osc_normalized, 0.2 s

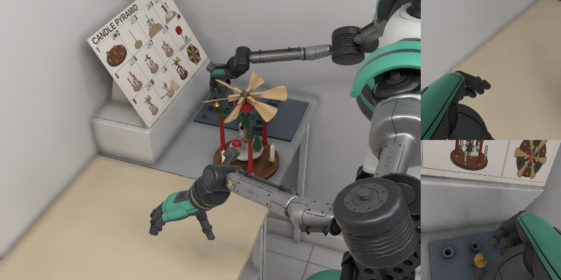R 604 -367 70, 12 12 -98, 73 -68 0, 23, tips 15 20 124, 15 73 125, 6 43 74, -10 40 66, -21 39 60. L 406 358 227, -1 0 -100, -100 0 1, 96, tips 15 12 123, 21 -106 124, 4 -106 125, -13 -107 122, -28 -104 102. Base. Camera 45 1028 1075, 31 -72 -62, -93 -35 -6

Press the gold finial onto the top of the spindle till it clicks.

[0.005, -0.003, -0.067, 0.000, 0.000, 0.000, 0.52, 0.000, 0.000, 0.000, 0.000, 0.000, 0.000, 0.000, 0.000, 0.000, 0.000, 0.000, 0.000, 0.000, 0.000, 0.000, 0.000, 0.000, 0.000, 0.000, 0.000, 0.000, -1.00, 0.000, 0.000, 0.000, 0.000, 0.000, 0.000, 0.000, 0.000, 0.000, 0.000, 0.000, 0.000, 0.000, 0.000, 0.000, 0.000, 0.000, 0.000]
